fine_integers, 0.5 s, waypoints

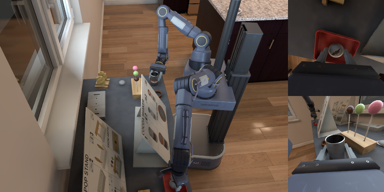R 381 25 53, 21 96 -17, 98 -22 0, 53. L 239 752 29, -1 0 -100, 36 -93 0, 52. Base. Camera 344 1258 1058, 6 -72 -69, -100 -9 0
38058,2472,5287,-15061,-12043,-12687,5301,23878,75163,2875,30880,5725,-90,5243,0,0,0

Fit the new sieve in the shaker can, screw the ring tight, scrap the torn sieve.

38094,2402,5135,-15101,-12060,-12701,4305,23851,75090,2194,30897,5872,-53,6635,0,3,-6
